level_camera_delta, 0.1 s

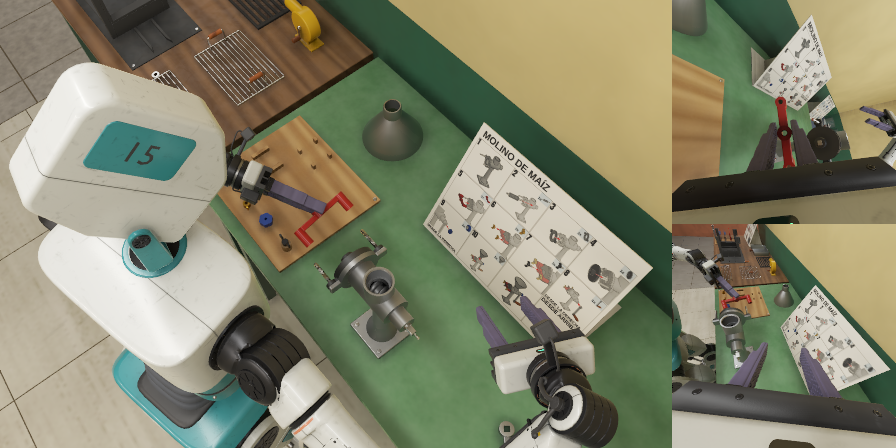R 184 939 343, -16 64 75, 98 0 21, 60. L -136 1121 649, 88 38 -29, 27 -90 -35, 26. Base. Camera 2096, -8 88 48, 100 9 0

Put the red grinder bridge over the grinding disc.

R500500500500500500500 L498490490485504489475 B500500500
